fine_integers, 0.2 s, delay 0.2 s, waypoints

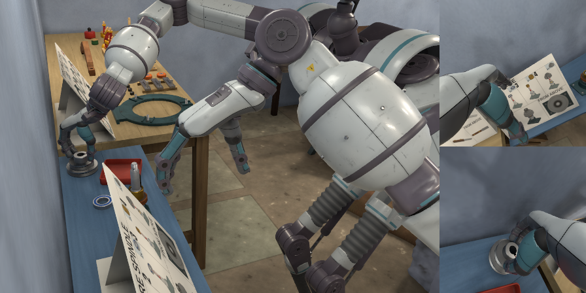R 803 -334 60, 0 -1 -100, 69 -72 0, 53, tips 21 21 153, 34 94 155, 9 94 155. L 628 297 333, 0 0 -100, -100 0 0, 119, tips 22 14 152, 30 -130 154, 6 -130 154. Base. Camera 841 833 703, -36 -80 -48, -92 39 4
80297,-33419,6050,29094,11736,-79,5262,2132,2123,15329,3378,9420,15474,888,9430,15460,62792,29749,33335,-22186,22203,51,11900,2155,1365,15191,2990,-12961,15359,581,-13012,15448,0,0,0

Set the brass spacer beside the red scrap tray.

79235,-30796,9042,29017,11838,-18,4421,2185,2906,15278,3378,9071,15424,888,9110,15410,62845,29736,33331,-22222,22212,1,11900,2155,1365,15191,2990,-12961,15359,581,-13011,15448,6,-12,-8
